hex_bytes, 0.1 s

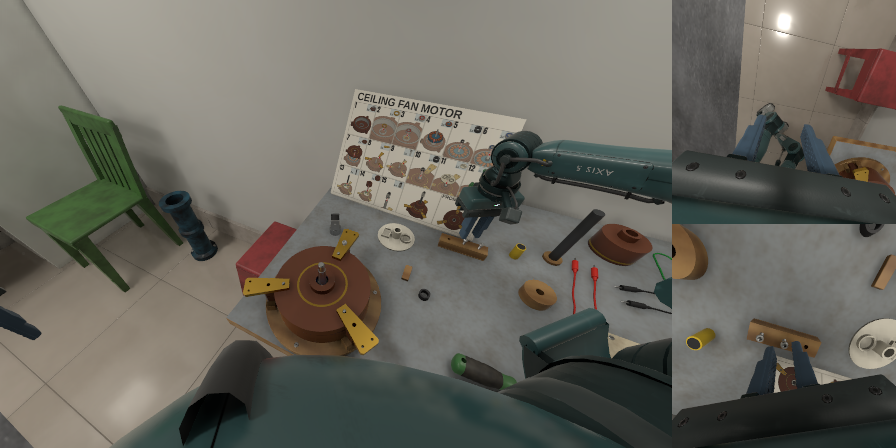R 316 439 401, 0 100 0, -100 0 -8, 22. L -406 324 102, 0 100 1, 45 -1 89, 46. Base. Head -18 46. Camera 506, 0 72 70, 100 0 0

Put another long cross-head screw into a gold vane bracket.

7FD800826800800800CDE80080080080080080093D800800800800800
